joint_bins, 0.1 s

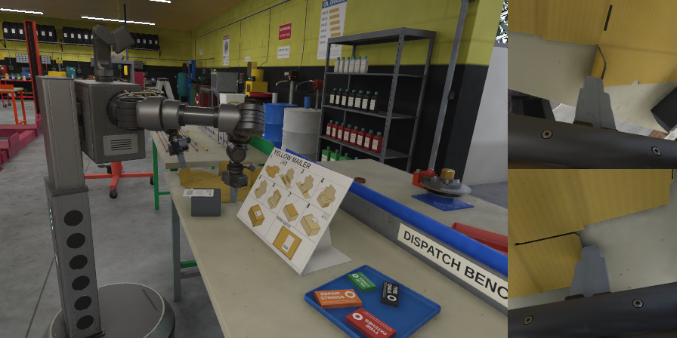R joints 91 42 -113 112 -67 -6 -30, 460 -280 812, 0 4 -100, 15 -99 -4, 0. L joints 89 31 -103 129 -54 -15 10, 405 76 876, 7 -44 -89, 14 -88 45, 0. Torso joints 703. Base. Camera -288 -1354 1327, 60 75 -28, 79 -61 5

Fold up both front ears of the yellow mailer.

128 128 128 129 128 128 128 0 125 122 128 124 129 125 128 1 128 128 128 128
